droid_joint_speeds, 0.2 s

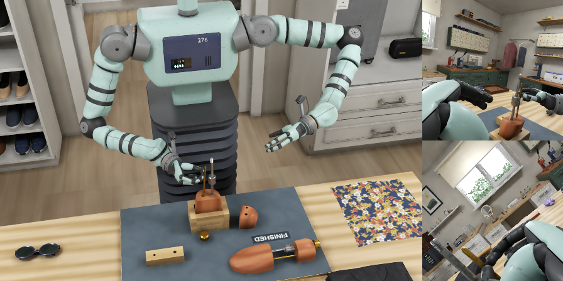R joints 7 27 -42 112 128 23 -26, 425 -23 209, 38 93 0, 93 -38 1, 0, tips 15 30 92, 16 44 93, 6 38 52. L joints 23 86 -57 118 1 34 100, 327 202 232, -20 -85 -48, -89 37 -28, 81, tips 13 10 103, 18 -89 104, 3 -89 105. Torso joints 437. Base. Camera 1423 -168 1153, -77 13 -62, 17 98 -1

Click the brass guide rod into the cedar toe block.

[-0.02, -0.03, 0.01, -0.04, -0.03, -0.04, 0.03, 1.00, 0.000, 0.000, 0.000, 0.000, 0.000, 0.000, 0.000, 0.000, 0.000, 0.00, 0.00, 0.00, 0.00, 0.00, 0.00, 0.00, 0.00, 0.000, 0.000, 0.000, 0.000, 0.000, 0.000, 0.000, 0.000, 0.000, 0.000, 0.000, 0.000, 0.00]
